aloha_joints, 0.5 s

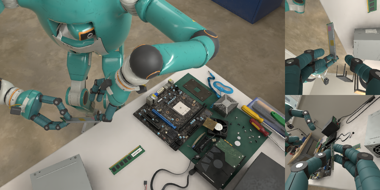R joints 94 60 -68 109 -64 9 -80, 540 74 178, 24 95 -21, 62 -31 -72, 0, tips 0 -9 145, 12 9 146, -12 8 146. L joints 92 71 -32 94 -66 93 69, 527 176 242, -4 -57 -82, 94 26 -22, 39, tips 0 33 146, 12 -24 147, -12 -23 146. Torso joints 354. Camera 930 336 835, -61 -5 -79, -9 100 0
[1.609, 1.237, -0.550, 1.636, -1.144, 1.629, 1.203, 0.31, 0.000, 0.033, 0.146, 0.012, -0.024, 0.147, -0.012, -0.023, 0.146, 1.634, 1.041, -1.194, 1.900, -1.119, 0.165, -1.398, 0.00, 0.000, -0.009, 0.145, 0.012, 0.009, 0.146, -0.012, 0.008, 0.146, 0.354]

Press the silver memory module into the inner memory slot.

[1.472, 1.212, -0.473, 1.540, -1.078, 1.589, 0.879, 0.22, 0.000, 0.023, 0.146, 0.012, -0.020, 0.146, -0.012, -0.021, 0.146, 1.535, 1.009, -1.089, 1.897, -1.204, 0.191, -1.612, 0.00, 0.000, 0.013, 0.133, 0.012, -0.009, 0.138, -0.012, -0.010, 0.137, 0.354]
